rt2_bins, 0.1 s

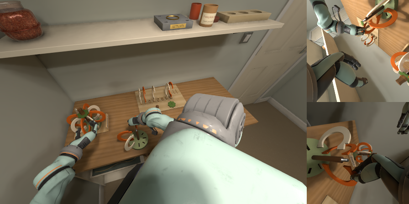R 317 -304 168, 39 -42 -82, 73 68 0, 2, tips 14 30 105, 18 44 106, 4 44 106. L 410 -109 306, 90 -36 -25, 38 92 2, 35, tips 12 -15 104, 18 -63 105, 3 -63 105. Base. Head -57 49. Camera 34 -66 750, 36 -55 -76, -84 -55 0

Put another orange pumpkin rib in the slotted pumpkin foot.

0 128 128 128 126 129 130 255 128 128 128 128 128 128 128 128 128 128 128 128 128 128 128 142 128 128 128 128 128 128 128 128 128 128 128 128 128 128
